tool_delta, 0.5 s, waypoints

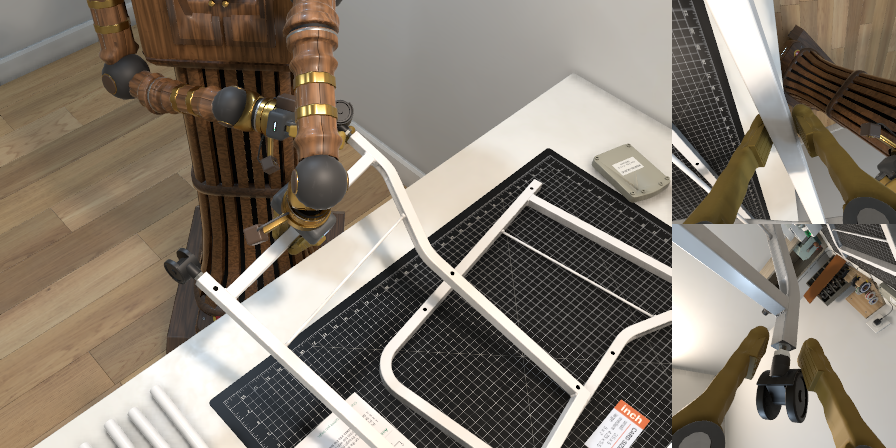R 21 885 950, 92 -3 -39, 36 47 81, 30. L -59 902 741, -23 92 31, -73 -38 57, 18. Camera 1878, 1 76 65, 100 -1 0

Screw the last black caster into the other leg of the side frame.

R496499500489500482499 L499501500500500501482
